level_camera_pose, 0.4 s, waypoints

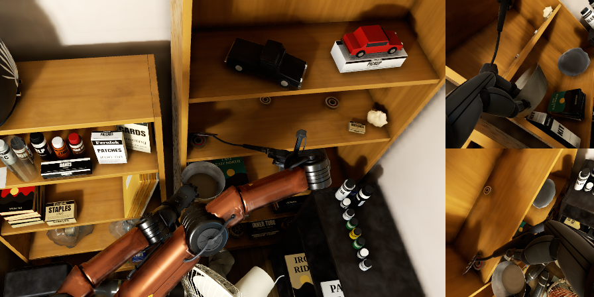R 220 962 592, -79 38 49, 58 73 37, 2, tips 15 32 105, 20 63 109, 5 31 81, -9 36 47. L 19 1145 523, 27 88 40, -46 48 -74, 0, tips 12 -33 104, 17 -43 106, 5 -43 105, -10 -46 101. Camera 2214, 8 85 52, 100 -10 0
R555741398421538549558573537002t500500500i500500500m500500500r500500500 L505786381527588540454548426000t500500500i500500500m500500500r500500500

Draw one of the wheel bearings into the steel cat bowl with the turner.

R555741398421538548558573537000t501520492i498481497m500502503r500500501 L505786381527587540454548426000t502470482i498521488m499509495r501504498
